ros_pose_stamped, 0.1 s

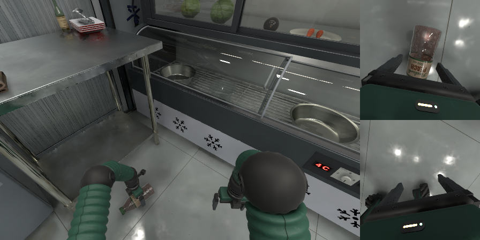R 400 -206 291, 0 0 -100, 0 -100 0, 110. L 534 262 54, -1 0 -100, -73 -68 0, 107. Base. Camera 116 2 1067, 74 1 -67, 2 -100 0
right_pose: {position: {x: 0.4000, y: -0.2061, z: 0.2912}, orientation: {x: 1.000, y: 0.000, z: -0.001, w: 0.000}}
right_gripper: {position: 0.1100}
left_pose: {position: {x: 0.5343, y: 0.2619, z: 0.0538}, orientation: {x: 0.916, y: -0.400, z: -0.004, w: 0.001}}
left_gripper: {position: 0.1070}
base: {forward: 0.0000, left: 0.0000, turn_left: 0.000}

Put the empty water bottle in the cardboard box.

right_pose: {position: {x: 0.4000, y: -0.2062, z: 0.2910}, orientation: {x: 1.000, y: 0.000, z: -0.001, w: 0.000}}
left_pose: {position: {x: 0.5344, y: 0.2620, z: 0.0410}, orientation: {x: 0.916, y: -0.400, z: -0.002, w: 0.000}}
base: {forward: 0.0000, left: 0.0001, turn_left: 0.000}
